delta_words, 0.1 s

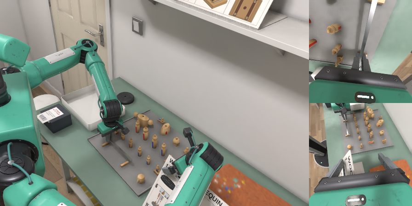R 126 779 699, -30 75 58, 81 -12 57, 110. L -166 952 984, -11 98 15, -77 1 -64, 7. Base. Camera 1795, 3 60 80, 100 -5 0

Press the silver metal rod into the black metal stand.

R down 2 away 1 tipaway 1 L right 8 up 25 away 35 tipnear 6 tipright 5 close 7 B500500500
